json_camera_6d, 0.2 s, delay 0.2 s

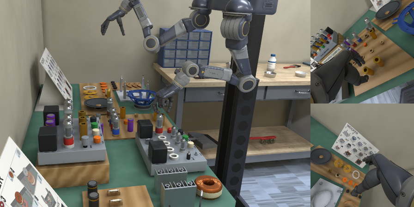R -244 -410 1824, -6 94 33, -97 3 -25, 96, tips 15 -12 123, 21 106 124, 4 106 125, -13 107 122, -28 104 102. L 37 33 1503, -6 94 33, 97 -3 25, 37, tips 15 -21 125, 24 -73 125, 6 -73 125, -10 -41 66, -22 -39 59. Base. Camera 595, 6 -94 -33
{"right": {"position": [-0.244, -0.410, 1.824], "rotation": [0.246, 0.331, -0.911, -0.968, 0.030, -0.251], "gripper": 0.096, "thumb": [0.015, -0.012, 0.123], "index": [0.021, 0.106, 0.124], "middle": [0.004, 0.106, 0.125], "ring": [-0.013, 0.107, 0.122], "little": [-0.028, 0.104, 0.102]}, "left": {"position": [0.037, 0.033, 1.503], "rotation": [-0.248, -0.330, 0.911, 0.967, -0.027, 0.254], "gripper": 0.037, "thumb": [0.015, -0.021, 0.125], "index": [0.024, -0.073, 0.125], "middle": [0.006, -0.073, 0.125], "ring": [-0.010, -0.041, 0.066], "little": [-0.022, -0.039, 0.059]}, "base": [0.000, 0.000, 0.000]}

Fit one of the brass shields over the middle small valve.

{"right": {"position": [-0.244, -0.410, 1.824], "rotation": [0.246, 0.330, -0.911, -0.968, 0.030, -0.251], "gripper": 0.096, "thumb": [0.015, -0.012, 0.123], "index": [0.021, 0.106, 0.124], "middle": [0.004, 0.106, 0.125], "ring": [-0.013, 0.107, 0.122], "little": [-0.028, 0.104, 0.102]}, "left": {"position": [0.034, 0.061, 1.512], "rotation": [-0.249, -0.330, 0.910, 0.967, -0.026, 0.255], "gripper": 0.028, "thumb": [0.015, -0.027, 0.125], "index": [0.024, -0.068, 0.125], "middle": [0.006, -0.069, 0.125], "ring": [-0.010, -0.041, 0.066], "little": [-0.021, -0.040, 0.059]}, "base": [0.000, 0.000, 0.000]}
